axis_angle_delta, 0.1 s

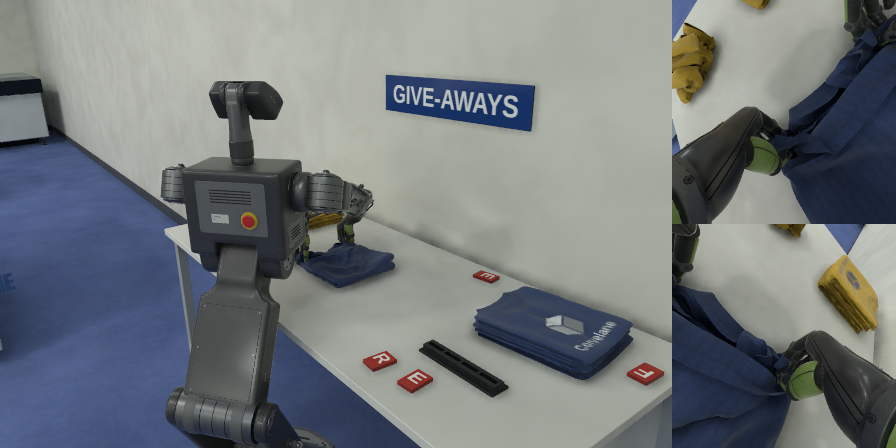R 646 -104 17, -8 -15 -98, 51 84 -17, 0, tips 17 46 118, 21 61 124, 4 63 123, -12 63 122, -28 64 110. L 468 11 19, -25 -23 -94, -71 -61 34, 5, tips 15 -41 122, 18 -61 125, 3 -61 125, -13 -55 122, -28 -57 109. Base. Camera -1277 -672 828, 90 29 -34, 29 -96 -3

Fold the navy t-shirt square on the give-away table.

right position: -0.1 0.0 -0.3; rotation: -0.68 0.72 0.14 0.5; gripper: 0.0; thumb: -0.1 0.0 0.1; index: 0.0 -0.7 -0.2; middle: 0.0 -0.4 -0.1; ring: 0.0 -0.4 0.0; little: 0.0 -0.4 0.0
left position: 0.0 0.1 -0.2; rotation: 0.84 0.48 0.26 0.2; gripper: 0.0; thumb: 0.7 -3.7 -2.3; index: 0.2 2.5 -1.1; middle: 0.1 1.3 -0.6; ring: 0.0 0.0 0.0; little: 0.0 0.0 0.0
base: 0.0 0.0 0.0
